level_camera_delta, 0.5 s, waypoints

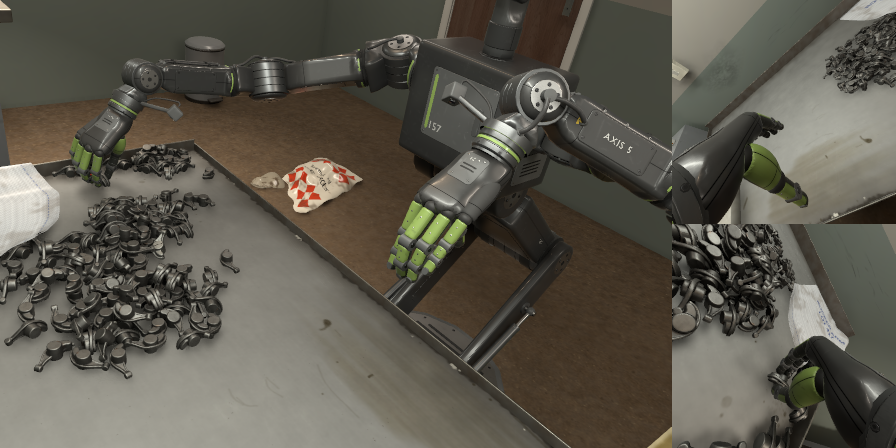R -402 590 1064, -19 98 9, -38 1 -92, 17, tips 15 30 125, 21 62 126, 4 62 125, -13 60 122, -28 64 109. L 176 385 609, 0 100 0, 77 0 64, 96, tips 15 12 123, 21 -106 124, 4 -106 125, -13 -107 122, -28 -104 102. Camera 609, 7 51 86, 99 -14 0

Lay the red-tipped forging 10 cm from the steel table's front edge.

R500500500500500500483t502520494i500489497m499495498r500496500l500493500 L500500500
